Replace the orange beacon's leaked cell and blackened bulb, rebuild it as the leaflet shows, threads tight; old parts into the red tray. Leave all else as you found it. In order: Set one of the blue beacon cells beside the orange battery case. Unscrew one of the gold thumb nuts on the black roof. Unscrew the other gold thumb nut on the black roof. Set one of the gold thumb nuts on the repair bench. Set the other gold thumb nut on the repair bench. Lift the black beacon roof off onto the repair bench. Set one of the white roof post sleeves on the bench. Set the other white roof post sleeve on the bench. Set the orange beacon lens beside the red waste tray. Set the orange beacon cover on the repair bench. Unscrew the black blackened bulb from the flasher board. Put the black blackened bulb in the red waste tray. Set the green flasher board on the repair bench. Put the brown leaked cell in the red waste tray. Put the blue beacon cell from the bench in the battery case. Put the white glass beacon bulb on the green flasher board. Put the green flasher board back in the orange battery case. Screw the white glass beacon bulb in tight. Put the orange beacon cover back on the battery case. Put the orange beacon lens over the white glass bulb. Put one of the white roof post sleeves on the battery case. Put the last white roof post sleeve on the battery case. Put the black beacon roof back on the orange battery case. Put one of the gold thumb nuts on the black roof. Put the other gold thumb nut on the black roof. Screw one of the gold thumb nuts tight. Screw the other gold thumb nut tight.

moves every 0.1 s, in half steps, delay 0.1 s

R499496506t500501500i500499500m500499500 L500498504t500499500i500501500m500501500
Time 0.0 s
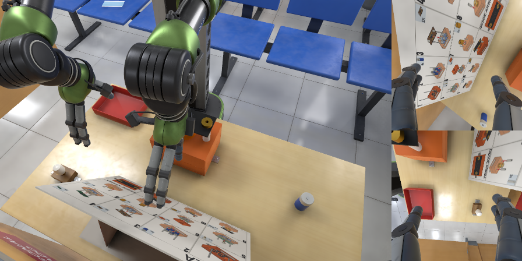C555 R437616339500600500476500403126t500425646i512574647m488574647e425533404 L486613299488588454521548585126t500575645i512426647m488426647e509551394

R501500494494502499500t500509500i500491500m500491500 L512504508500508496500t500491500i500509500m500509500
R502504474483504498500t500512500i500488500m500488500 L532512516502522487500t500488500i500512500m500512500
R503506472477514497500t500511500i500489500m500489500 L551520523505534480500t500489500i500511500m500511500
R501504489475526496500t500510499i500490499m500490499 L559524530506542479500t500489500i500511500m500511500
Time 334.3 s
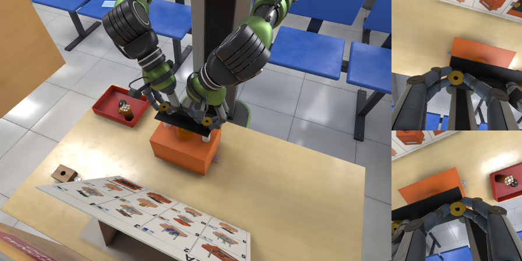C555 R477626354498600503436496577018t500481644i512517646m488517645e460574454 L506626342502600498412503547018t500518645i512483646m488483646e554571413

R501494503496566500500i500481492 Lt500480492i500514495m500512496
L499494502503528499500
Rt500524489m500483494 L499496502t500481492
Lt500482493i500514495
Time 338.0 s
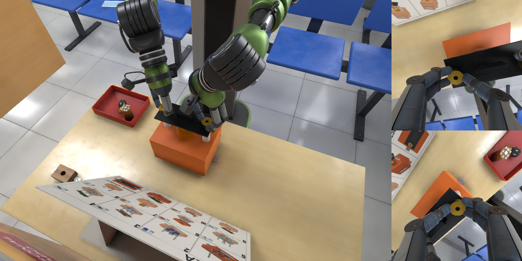C555 R477626354500600502466498594018t500482644i512517645m488517646e461574456 L506626342501600499433501575018t500518644i512483645m488483645e552570409

Rt500522490 Lt500474487
R501496503t500518492i500488495m500486495 Lt500475488m500520492
Rt500515494i500491497m500489496 Lt500480491i500515494m500515494
Lt500483493i500513495m500513495
hold
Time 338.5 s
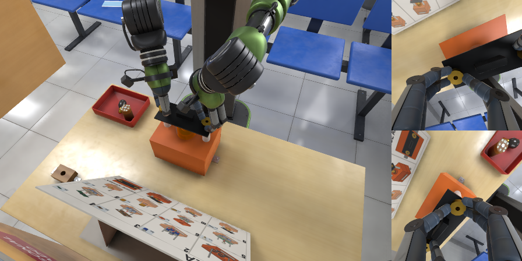C555 R477626354500600501470499595019t500482644i512518645m488518646e461575456 L506626342501600499437501577018t500518644i512483645m488483645e552569409

Ri500489496
R500496504 L499494502
R500494504
hold
Rt500517493i500488496m500487496 Lt500480491i500515494m500516494
Rt500520491i500486494m500485494 Lt500477489i500517493m500518493
Rt500522490i500484494m500483494 Lt500475488i500519492m500520492
Rm500483493 Li500520492
Rt500515494i500489496m500489496 Lt500483493i500513495m500513495
Rt500504499i500498499m500498499 Lt500496499i500503499m500503499
R500494504500486500500t500499500i500501500m500501500 L499494502498486499500t500501500i500499500m500499500
R500496504500446500500t500498500i500503500m500503500 L499494502498444499500t500502500i500497500m500498500
R500496504500402500500t500497500i500504500m500504500 L499496502498400499500t500503500i500497500m500497500
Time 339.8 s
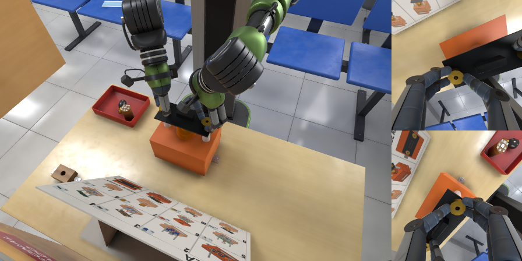C555 R477626354499600501466499594022t500480645i512519646m488519646e460574456 L506626342501600499434501575022t500520645i512482646m488481646e552570410

R500498504500368500500 L501498503500368500500i500497500
R503498504501352498500t500499499 L501500503502352501500
R502498501499346497500 L502498501499346502500
R503498499499344497500 L499498502499344502500t500501500i500498500m500498500
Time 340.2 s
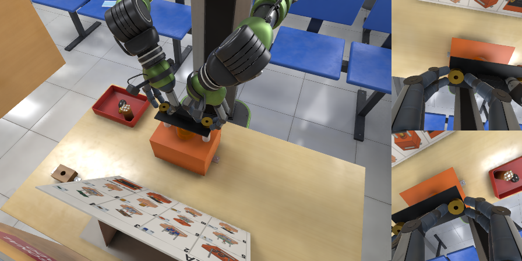C555 R477626355498600501414497550028t500476645i512522646m488522646e460573448 L506625342503600501401503514027t500522645i512479646m488479646e557573420

R502498501499346497500 L499498502497346501500t500502501i500497501m500497501
R501496503501356498500 L499498502496356503500
R501496503501396498500i500501500m500501500 L497498501495398502500t500502500
R501496503503442499500t500498501i500502500m500502500 L497498501495444502500t500501500
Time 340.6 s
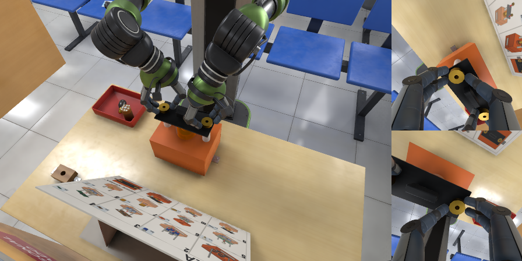C555 R477626355498600498405498470028t500477644i512522646m488522646e460570436 L506625342502600502424503435031t500524645i512476647m488476646e559575429

Ri500502501 L499498502497478501500t500501500i500499500m500499500
Ri500502501
Rt500498501m500501501 Lt500501500
hold
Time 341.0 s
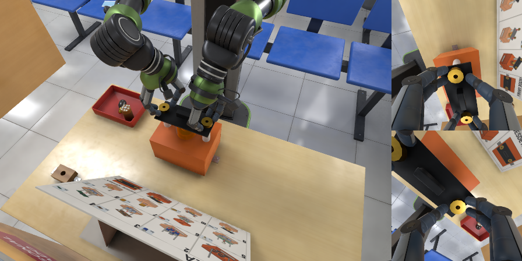C555 R477625355499600499411499454033t500474645i512525647m488524646e460569434 L506625342501600501435501424033t500526645i512475647m488475646e560575430

R499500502500500500500
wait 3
L501500503
R499500502 L501502503
hold
hold
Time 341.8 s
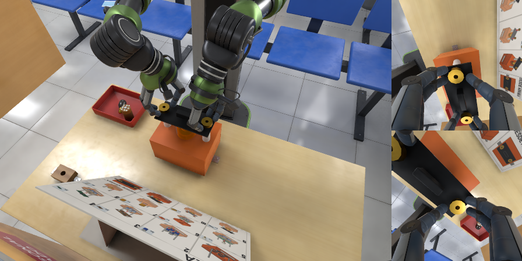C555 R477626355499600499411499454034t500474646i512525647m488525647e460569434 L506625342501600501435501424033t500526645i512475647m488475646e560575430

hold
Rt500504500i500496500m500495500 Lt500496500i500504500m500504500
Rt500505500i500495500m500494500 L501498503500502500500i500505500m500505500
R502498501500502500500t500505500i500495500m500494500 Lt500496500i500505500
R502498501500510500500t500505500i500495500m500496500 L501498503500510500500t500496500i500505500m500505500
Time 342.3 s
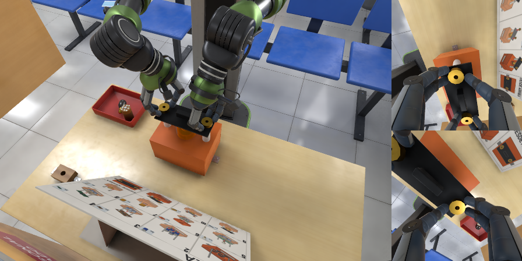C555 R477626355499600499411499454025t500478646i512521647m488520647e460569434 L506625342501600501434501424026t500522645i512479647m488479646e560575430

R502498501500546500500t500509497i500494498m500493497 L501500503500546500500t500500501i500501500m500501500
R500500500500590500500t500515494i500489496m500488495 L499500502500590500500t500492497i500507498m500506498
R499500502500626500500m500487495 L499500502500626500500t500486494i500511496m500510496
R499498502498644499500t500514494i500489496m500488496 L499498502500644500500i500511496
